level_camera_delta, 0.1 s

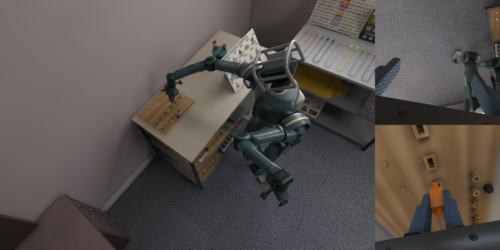R -351 1465 1104, -18 97 -19, 76 1 -65, 18. L 231 1170 290, 0 100 0, -35 0 94, 110. Base. Camera 1548, -13 85 50, 99 15 0

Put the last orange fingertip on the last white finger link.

R537469539500506499493 L500500500
